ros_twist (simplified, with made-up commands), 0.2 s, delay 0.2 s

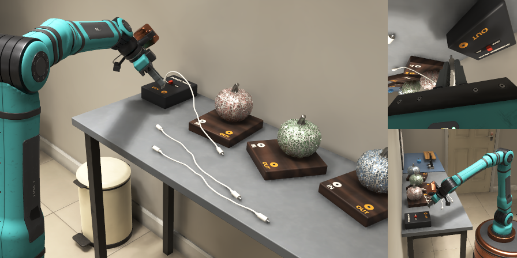R 762 199 958, 49 -41 -77, 63 78 0, 12. Camera -341 -902 1624, 67 57 -48, 66 -75 3

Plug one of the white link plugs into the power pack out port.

twist: {linear: {x: 0.033, y: 0.007, z: -0.068}, angular: {x: -0.13, y: -0.28, z: 0.18}}
gripper: {position: 0.000}
